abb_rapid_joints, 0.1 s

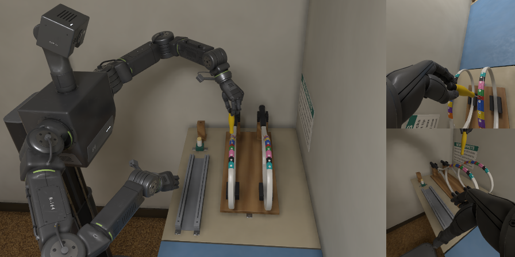R joints 52 55 -78 133 -112 43 -135, 316 -22 288, -44 41 -80, 74 67 -6, 81, tips 13 -10 103, 18 89 104, 3 90 105, -11 90 102, -24 88 86. L joints 106 65 -101 106 97 -54 -4, 532 240 431, 3 3 -100, -73 69 0, 10, tips 12 -27 104, 20 -50 105, 6 -49 105, -9 -36 47, -18 -35 43. Torso joints 888. Base. Camera 683 -836 1097, -23 80 -56, 97 22 -8
T_ROB_R: MoveAbsJ [52.2,54.6,-78.1,133.5,-112.2,43.2,-135.2], vmax, fine, tool0;
T_ROB_R: g_MoveTo 80.6;
T_ROB_R: Set_thumb [12.6,-10.4,103.3];
T_ROB_R: Set_index [17.7,89.0,104.3];
T_ROB_R: Set_middle [3.3,89.6,105.3];
T_ROB_R: Set_ring [-10.5,89.9,102.2];
T_ROB_R: Set_little [-23.7,87.9,85.7];
T_ROB_L: MoveAbsJ [105.9,65.1,-100.8,106.0,97.1,-54.4,-3.8], vmax, fine, tool0;
T_ROB_L: g_MoveTo 10.2;
T_ROB_L: Set_thumb [11.9,-26.8,104.2];
T_ROB_L: Set_index [19.8,-49.8,104.7];
T_ROB_L: Set_middle [5.8,-49.4,104.7];
T_ROB_L: Set_ring [-8.8,-36.0,47.0];
T_ROB_L: Set_little [-18.2,-34.7,42.9];
Set_torso [888.3];
Set_base [0.0,0.0,0.0];

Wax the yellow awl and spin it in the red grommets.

T_ROB_R: MoveAbsJ [52.3,54.4,-78.0,133.1,-111.7,43.2,-135.5], vmax, fine, tool0;
T_ROB_R: Set_thumb [12.5,-10.3,103.3];
T_ROB_R: Set_ring [-10.6,89.9,102.2];
T_ROB_L: MoveAbsJ [108.9,62.8,-104.4,115.6,68.9,-63.2,49.5], vmax, fine, tool0;
T_ROB_L: g_MoveTo 0.0;
T_ROB_L: Set_thumb [15.9,-44.9,98.2];
T_ROB_L: Set_index [18.5,-43.2,102.6];
T_ROB_L: Set_middle [4.9,-39.4,99.9];
T_ROB_L: Set_ring [-9.0,-36.2,46.7];
T_ROB_L: Set_little [-17.7,-34.3,43.3];
Set_base [-0.1,0.1,0.0];
